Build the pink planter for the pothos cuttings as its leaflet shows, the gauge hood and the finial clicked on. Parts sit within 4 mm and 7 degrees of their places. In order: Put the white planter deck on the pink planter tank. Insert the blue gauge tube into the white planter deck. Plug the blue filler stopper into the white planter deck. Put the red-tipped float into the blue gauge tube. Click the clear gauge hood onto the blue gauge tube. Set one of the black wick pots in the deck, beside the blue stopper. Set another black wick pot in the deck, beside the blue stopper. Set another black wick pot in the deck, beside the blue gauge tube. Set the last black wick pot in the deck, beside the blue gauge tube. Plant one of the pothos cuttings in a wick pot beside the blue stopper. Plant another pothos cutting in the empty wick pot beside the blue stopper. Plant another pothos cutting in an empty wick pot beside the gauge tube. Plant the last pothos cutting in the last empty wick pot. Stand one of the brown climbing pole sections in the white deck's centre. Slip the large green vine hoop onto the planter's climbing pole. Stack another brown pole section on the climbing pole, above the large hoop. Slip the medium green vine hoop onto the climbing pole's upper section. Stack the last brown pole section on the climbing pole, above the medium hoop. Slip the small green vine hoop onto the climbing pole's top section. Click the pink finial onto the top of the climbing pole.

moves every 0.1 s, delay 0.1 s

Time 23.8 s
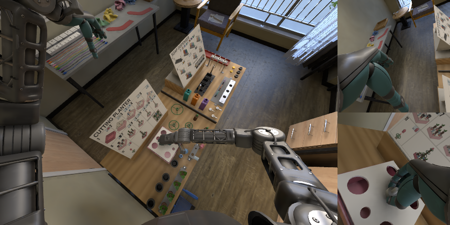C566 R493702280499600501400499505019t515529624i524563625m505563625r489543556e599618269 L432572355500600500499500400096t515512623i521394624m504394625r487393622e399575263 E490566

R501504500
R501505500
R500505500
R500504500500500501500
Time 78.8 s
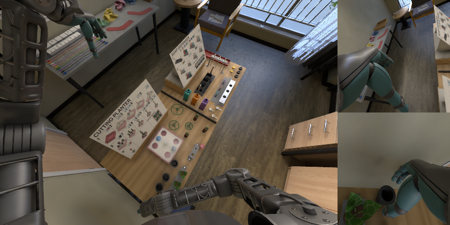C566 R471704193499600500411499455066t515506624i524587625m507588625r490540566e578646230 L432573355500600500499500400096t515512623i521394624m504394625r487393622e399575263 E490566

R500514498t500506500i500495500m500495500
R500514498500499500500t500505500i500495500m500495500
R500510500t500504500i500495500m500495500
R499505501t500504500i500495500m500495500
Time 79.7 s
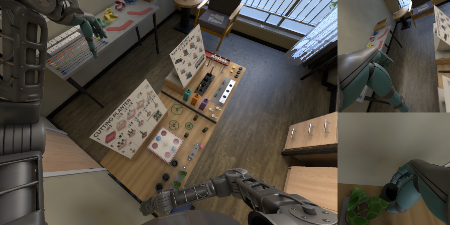C566 R471710192499600500411499455047t515515624i524577625m506577625r490540566e577646229 L432572355500600500499500400096t515512623i521394624m504394625r487393622e399575263 E490566

R500490500500501500500t501518497i499492499m500492498
R499481501r500500497
R500475503500501500500t501517497i499490499m500491498r500500497
R500474509500502500500r500500497
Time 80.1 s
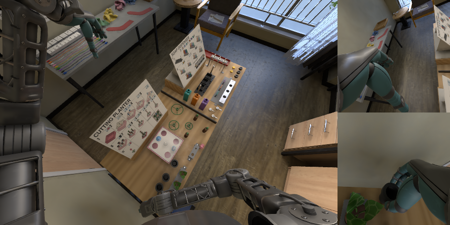C566 R471705192499600500410499455044t515517624i524576625m506576625r490540562e578646229 L432573355500600500499500400096t515512623i521394624m504394625r487393622e399575263 E490566

R500478522500503499500r500500497
R501484536500503499500r500501497
R501488545500503500500
R501492550500504500500 L500500500
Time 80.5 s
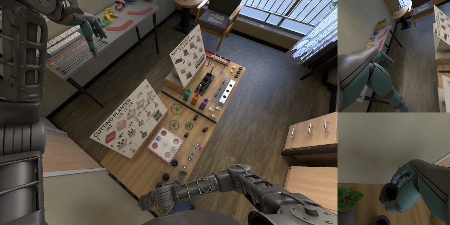C566 R472696204500600500409500459043t515517624i524576625m506576625r490541558e580645234 L432572355500600500499500400096t515512623i521394624m504394625r487393622e399575263 E490566

R501494551500505500500r500501498
R501495552500505500500
R501495552501505500500
R501495552501505500500t502517497r500501499
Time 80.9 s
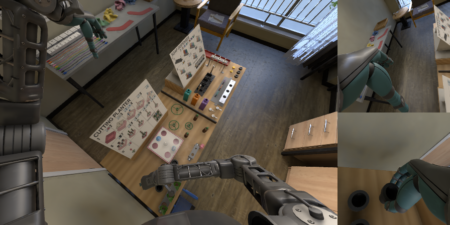C566 R472693229500600501406500467043t515517624i524576625m506576625r490542556e584640246 L432573355500600500499500400096t515512623i521394624m504394625r487393622e399575263 E490566

R501495551500505500500
R501495552500505500500
R501496552500504500500e500487522
R501496551500504500500
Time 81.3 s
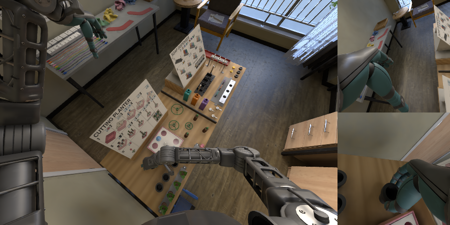C566 R473691249500600501404500473043t515517624i524576625m506575625r490543556e585636253 L432573355500600500499500400096t515512623i521394624m504394625r487393622e399575263 E490566

R501496551500504500500
R501498548500504500500
R501501540500503500500
R501505530500502500500
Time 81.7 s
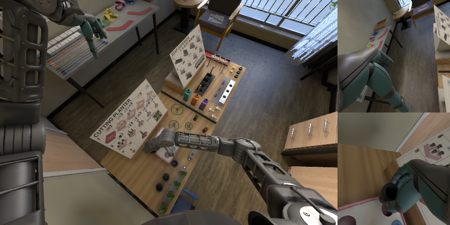C566 R473691272500600500402500478043t516517624i524576625m506575625r490543556e583631262 L432573355500600500499500400096t515512623i521394624m504394625r487393622e399576263 E490566

R500511517501502500500
R500514506
R500510499
hold
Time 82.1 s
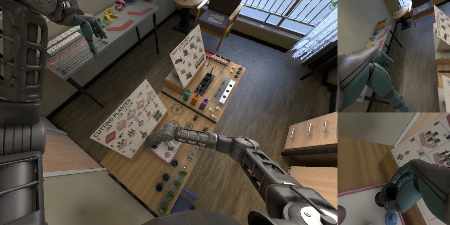C566 R473695277500600501402500480043t516517624i524576625m506575625r490543556e582631262 L432573355500600500499500400096t515512623i521394624m504394625r487393622e399576263 E490566

hold
hold
R501502501498500500500
R501504501497500501500
R501508501
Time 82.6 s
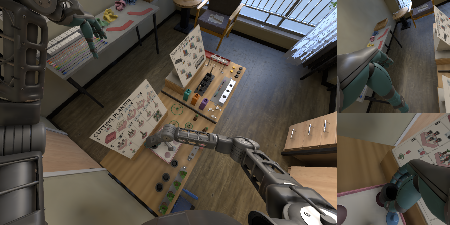C566 R474696277500600499402500480043t516517624i524576625m506575625r490543556e582631262 L432573355500600500499500400096t515512623i521394624m504394625r487393622e399576263 E490566

R501513500
R500515500
R500515500
R500513500
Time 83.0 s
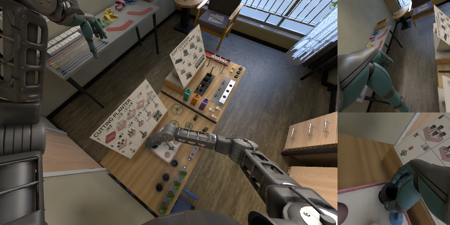C566 R474702277499600498402499480043t516517624i524576625m506575625r490543556e581633261 L432573355500600500499500400096t515512623i521394624m504394625r487393622e399576263 E490566

R500510499
R500507500
R500504500
R500502500
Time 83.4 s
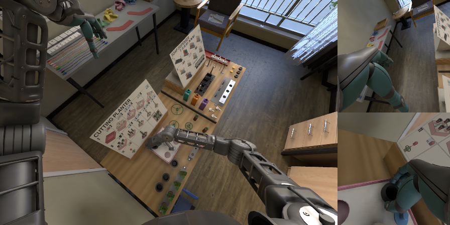C566 R474706277499600498402499480043t516517624i524576625m506575625r490543556e580633260 L432573355500600500499500400096t515512623i521394624m504394625r487393622e399576263 E490566

hold
hold
R500499501t501513498i500493499m499494499
R500497501t500504500i500498500m500498500
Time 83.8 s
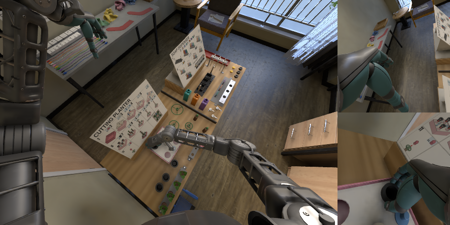C566 R474706277499600498402499480043t516517624i524576625m506575625r490543556e579633260 L432573355500600500499500400096t515512623i521394624m504394625r487393622e399576263 E490566

R500489500t500499500i500501500m500501500
R500481500t500497500i500503500m500503500
R500476499t500496500i500505500m500505500
R501477494t500488500i500513500m500513500r500498504
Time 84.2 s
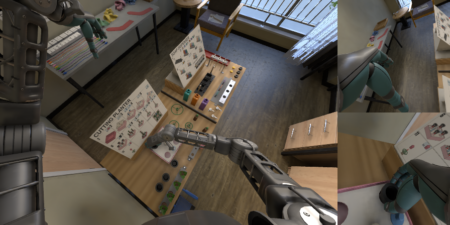C566 R474700277499600498402499480049t515514624i524578625m506578625r490543556e581632261 L432573355500600500499500400096t515512623i521394624m504394625r487393622e399576263 E490566

R503485483t500490500i500510500m500510500r500497506
R505493470t500494500r500498508
R507500457500500499500t500499500
R508503450r500500504
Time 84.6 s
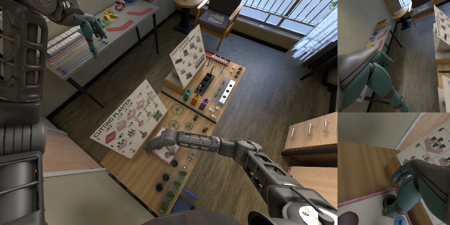C566 R476694265500600499402500480069t515504624i524589626m506589625r490540564e586633257 L432573355500600500499500400096t515512623i521394624m504394625r487393622e399576263 E490566

R508504446
R508505445
R508505446501500500500
R509505446
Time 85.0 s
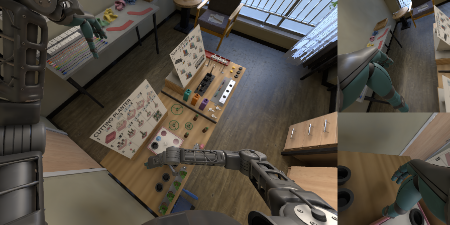C566 R479696241500600499402500481069t515504624i524589626m506589625r490540566e592637246 L432573355500600500499500400096t515512623i521394624m504394625r487393622e399576263 E490566

R509505446
R508506447500499500500
R506508454
R505510465
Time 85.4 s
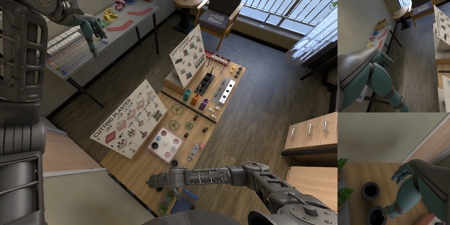C566 R482698221500600500402500480069t515504624i524589626m506589625r490540566e595640236 L432573355500600500499500400096t515512623i521394624m504394625r487393622e399576263 E490566

R504514480
R502517492
R500511498
hold
